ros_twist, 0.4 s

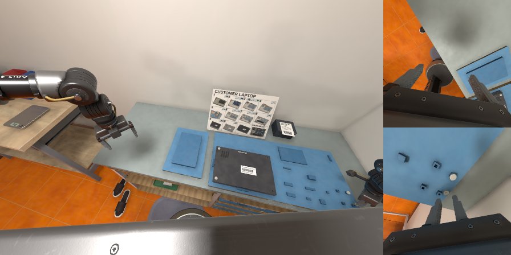R 185 -834 888, -22 -30 -93, 55 -83 14, 27. L 455 296 1099, 0 0 -100, 54 -84 0, 110. Base. Camera 115 -4 1593, 63 -3 -78, -5 -100 0

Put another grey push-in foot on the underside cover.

right_twist: {linear: {x: -0.005, y: -0.006, z: -0.002}, angular: {x: 0.01, y: -0.52, z: -1.33}}
right_gripper: {position: 0.027}
left_twist: {linear: {x: 0.000, y: 0.000, z: 0.000}, angular: {x: 0.00, y: 0.00, z: 0.00}}
left_gripper: {position: 0.110}
cmd_vel: {linear: {x: 0.000, y: 0.000}, angular: {z: 0.000}}
